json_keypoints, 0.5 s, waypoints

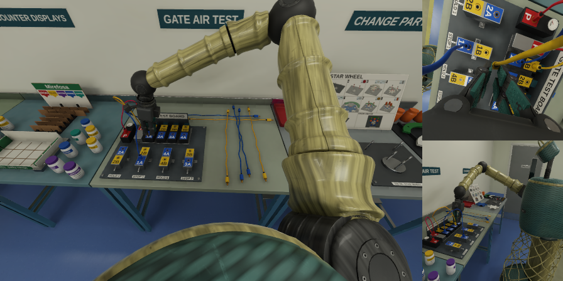R 745 -82 152, 11 15 -98, 85 -53 2, 14. Base. Head -30 46. Camera 119 -40 670, 60 -35 -72, -50 -87 0
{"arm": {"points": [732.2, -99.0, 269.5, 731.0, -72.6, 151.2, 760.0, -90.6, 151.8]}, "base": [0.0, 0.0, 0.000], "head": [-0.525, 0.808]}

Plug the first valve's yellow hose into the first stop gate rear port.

{"arm": {"points": [710.3, -91.5, 206.6, 727.1, -49.1, 95.2, 743.9, -59.9, 95.4]}, "head": [-0.523, 0.807]}
